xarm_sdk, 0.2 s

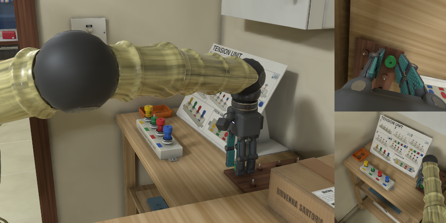R 848 13 -1, 0 0 -100, -37 93 0, 39. Camera 700 -866 443, -5 94 -33, 100 5 0
arm.set_servo_cartesian([847.6, 13.2, -0.9, 179.9, 0.3, -158.1])
arm.set_gripper_position(299)

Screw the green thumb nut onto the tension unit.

arm.set_servo_cartesian([846.8, 12.9, -1.2, 179.9, 0.4, -158.1])
arm.set_gripper_position(3)
